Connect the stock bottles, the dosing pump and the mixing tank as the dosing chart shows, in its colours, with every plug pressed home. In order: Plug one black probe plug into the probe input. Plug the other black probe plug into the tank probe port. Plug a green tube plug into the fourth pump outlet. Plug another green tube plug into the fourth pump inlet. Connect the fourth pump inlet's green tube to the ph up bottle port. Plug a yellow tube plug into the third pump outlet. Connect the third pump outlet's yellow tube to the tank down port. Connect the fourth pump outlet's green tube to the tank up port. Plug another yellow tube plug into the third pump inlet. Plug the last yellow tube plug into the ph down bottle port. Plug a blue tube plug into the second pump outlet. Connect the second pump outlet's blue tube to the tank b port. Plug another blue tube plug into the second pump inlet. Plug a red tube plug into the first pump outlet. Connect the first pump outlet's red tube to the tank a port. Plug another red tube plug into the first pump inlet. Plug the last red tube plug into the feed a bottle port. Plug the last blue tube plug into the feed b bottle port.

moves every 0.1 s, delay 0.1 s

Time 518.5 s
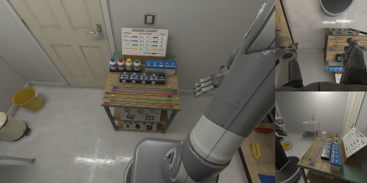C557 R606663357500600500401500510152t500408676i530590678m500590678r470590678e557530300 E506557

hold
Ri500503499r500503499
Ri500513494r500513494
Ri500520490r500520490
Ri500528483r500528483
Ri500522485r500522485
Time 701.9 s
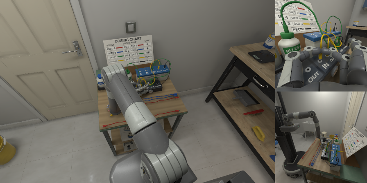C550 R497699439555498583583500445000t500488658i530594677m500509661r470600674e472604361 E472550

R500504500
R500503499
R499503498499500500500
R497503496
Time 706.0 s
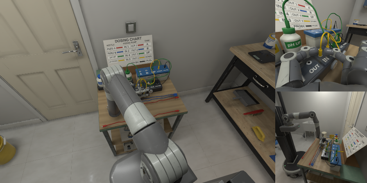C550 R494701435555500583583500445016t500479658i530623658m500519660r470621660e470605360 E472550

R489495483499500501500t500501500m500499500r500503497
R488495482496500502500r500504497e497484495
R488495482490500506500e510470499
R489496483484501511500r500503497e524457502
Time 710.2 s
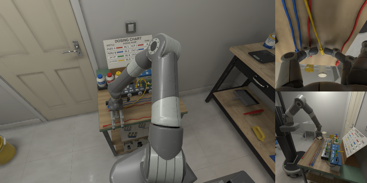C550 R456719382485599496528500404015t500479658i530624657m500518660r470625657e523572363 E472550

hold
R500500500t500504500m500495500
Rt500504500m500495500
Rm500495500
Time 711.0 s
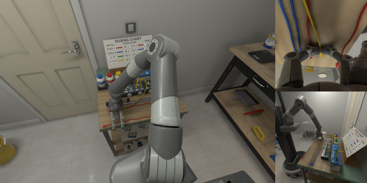C550 R456720382485599496528500404000t500486657i530622659m500509660r470622659e522573363 E472550

Ri500492506r500492506
Ri500492506r500492506
Rt500507496i500492505r500492505
Ri500492505r500492505
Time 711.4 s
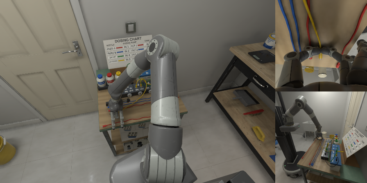C550 R456720382485599496528500404000t500487657i530614665m500509660r470613666e522573363 E472550

Rt500508496i500492505m500488493r500492505
Rt500509495i500492505m500485491r500492505
Rt500511494i500492505m500483489r500492505
Rt500512493i500492505m500480487r500493504
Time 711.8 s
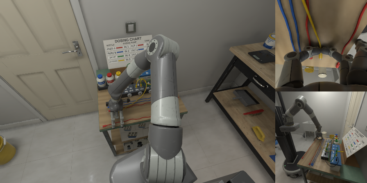C550 R456720382485599496528500404000t500487658i530610668m500509660r470604672e522573363 E472550

Rt500514491i500492505m500478485r500494503
R500499502t500515490i500492505m500476483r500495502
R500497502i500492505
R500492502i500492505r500495503
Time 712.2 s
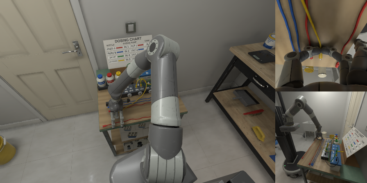C550 R456720381485599495528499404000t500487658i530608669m500509660r470602673e522573363 E472550

R500488503i500492505m500476483r500494503
R502487503
R504488502t500514491i500493503m500478484
R504492502t500511494i500495502m500482489r500497501
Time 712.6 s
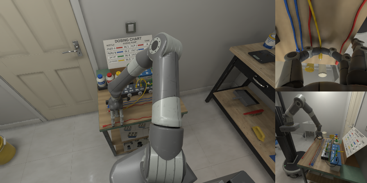C550 R456716382485599496527500404000t500487658i530601674m500508660r470596676e524570362 E472550

R502496501t500508496i500495502m500488493r500496501
Ri500495502r500498501
R500500500i500497501
Rr500502499
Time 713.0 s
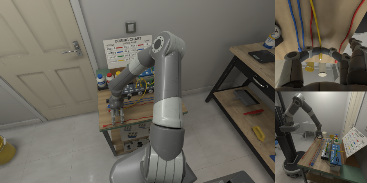C550 R457713383485599496528500404000t500487658i530595676m500509661r470592677e526569361 E472550

hold
hold
R500498502500499499500
R500493505501498497500
R499483512503496492500
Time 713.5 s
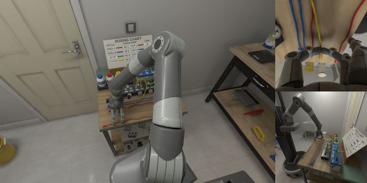C550 R458713383486599496529500404000t500487658i530593677m500509661r470594676e526569361 E472550

R499471521505494486500e477485491
R498458530507492481500i500501500m500486492r500501500
R498448536509489476500t500510494m500484490
R497443540512488474500t500512493m500482488
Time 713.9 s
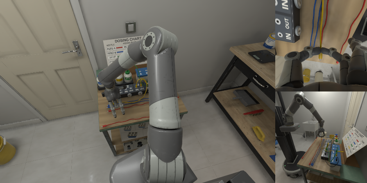C550 R458695396513599506541500409000t500487658i530594676m500508661r470595676e512560355 E472550

R497443541514488474500t500513492m500479486
R498448541515488474500t500515491m500477484
R499456541516488475500t500516489m500475482
R499471540518487476500e464510496
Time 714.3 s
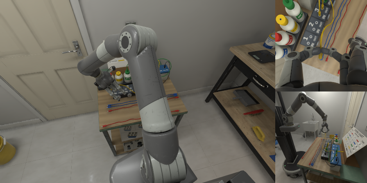C550 R458672415544584531557500418000t500488658i530594676m500509661r470595676e494557349 E472550

R499485540519487476500
R500495541520488478500
R500500541522487479500
R501502540523487480500
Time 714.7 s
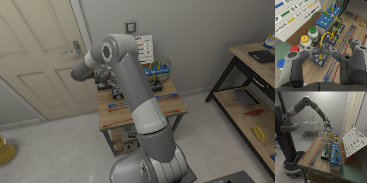C550 R459668433559553560572500430000t500488658i530594677m500509661r470595676e480566350 E472550

R501503540523487481500e472536507
R501504541524486482500e476540509
R501504540524486483500e478543509
R501504535521488486500
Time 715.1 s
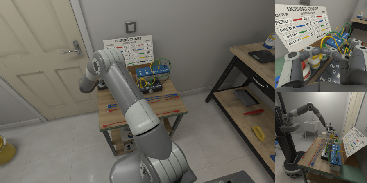C550 R459669451555513583583500445000t500488658i530594677m500509661r470595676e469583353 E472550

R501505529518490490500
R501507519513492493500
R501508510508495496500
R500509504
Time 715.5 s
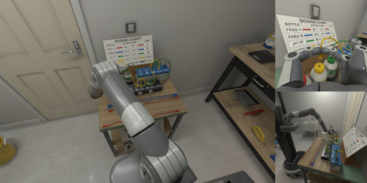C550 R460671460547492588588500453000t500488658i530594677m500509661r470595676e466595355 E472550

R500509501t500513492i500499500m500479486r500498501
R500505500t500510494i500496501m500484490r500495502
R501502500t500508495i500497501m500487492r500497501
Ri500499500r500499500
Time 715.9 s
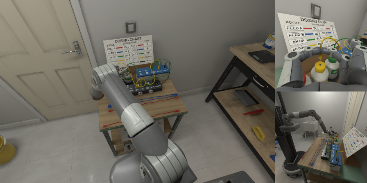C550 R459673461546490588589500454000t500488658i530592677m500509661r470592677e465600356 E472550

Ri500502499r500502499
R500500500
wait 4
R500501499
R500502499
R500504499500500499500
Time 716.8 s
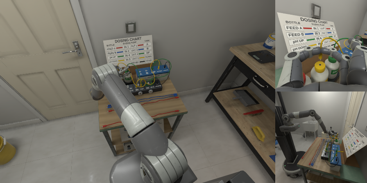C550 R459674461546490588589500454000t500488658i530593676m500509661r470593677e464600356 E472550

R500506499
R499507499
R500507500
R500507500
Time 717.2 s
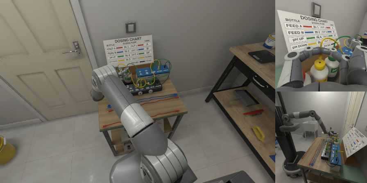C550 R459676460546489588589499454000t500488658i530593676m500509661r470593677e464603356 E472550

R500506500
R500505500
R501504500
R500504499
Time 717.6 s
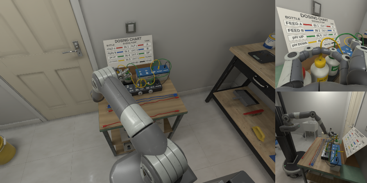C550 R459679461546489588589499454000t500488659i530593676m500509661r470593677e463605356 E472550

R499503498t500510494i500502500m500484490r500501499
R499503497t500511493m500482488
R499504497t500513492i500501500m500480487
R499505497t500514491m500477485r500501500
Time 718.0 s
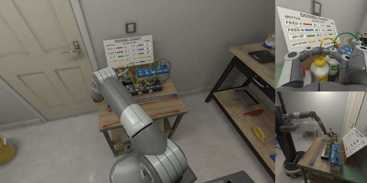C550 R459679460546489588589500454000t500488659i530595676m500509661r470594676e463605356 E472550

R499506497t500516489m500475482
R498508497t500517489m500474481
R498510497t500517488
R498510497
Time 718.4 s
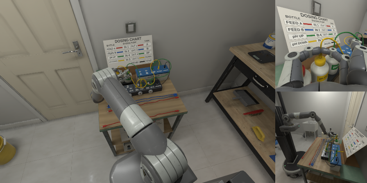C550 R459680460546489588589500454000t500488659i530595676m500508662r470595676e463606356 E472550

R498507496
R498507496
hold
R498505497
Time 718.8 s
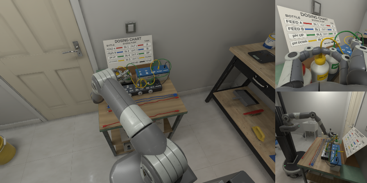C550 R458681460546488588589500454000t500488659i530595676m500508662r470595676e462607356 E472550

R499503498
hold
R498502498
R499502499
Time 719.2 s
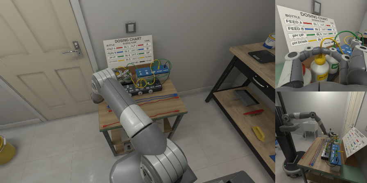C550 R459681459546489588589500454000t500488659i530595676m500509662r470595676e462607356 E472550

hold
Rt500517488
Rt500511491i500508496m500481486r500507496
Rt500500497i500519490m500497494r500517491
R499501498t500492500i500522486m500508498r500523487
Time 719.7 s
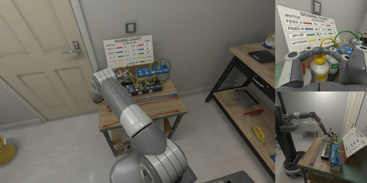C550 R459681460546489588589500454000t500488659i530599675m500509662r470598674e462607356 E472550

Rt500491500i500520486m500510499r500520487
R498501497t500491500i500512490m500511500r500516487
R498499496t500495499i500510491m500505500
R496497491t500499499i500505496m500501500r500505496e499496499
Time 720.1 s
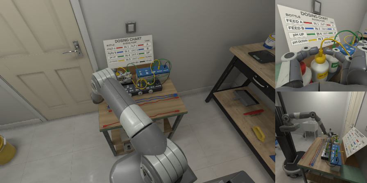C550 R458681458546489588589499454015t500479659i530620662m500518660r470622659e462606356 E472550

R493495485i500505496
R491495481499500501500
R490495480497501502500
R492496481493503504500
